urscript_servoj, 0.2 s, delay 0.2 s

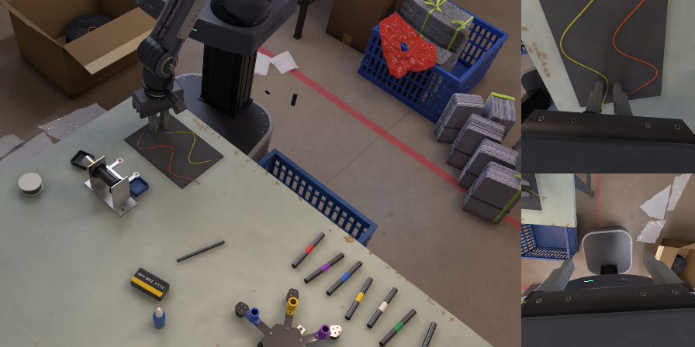R joints -33 21 6 106 -19 67 49, 352 -31 1030, 0 0 -100, 0 -100 0, 110. L joints -12 48 -16 97 -13 38 77, 494 193 816, 0 0 -100, 91 -42 0, 16. Torso joints 505. Camera 1231 783 1882, -57 -23 -79, -52 84 13
servoj([-0.5825, 0.3644, 0.1023, 1.8551, -0.3328, 1.1733, 0.8502]) # right
rq_move(0) # right
servoj([-0.2069, 0.8342, -0.2821, 1.6860, -0.2324, 0.6579, 1.3386]) # left
rq_move(218) # left
set_torso([0.505])

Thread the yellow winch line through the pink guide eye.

servoj([-0.2052, 0.8355, -0.2816, 1.6855, -0.2321, 0.6581, 1.3375]) # left
rq_move(232) # left
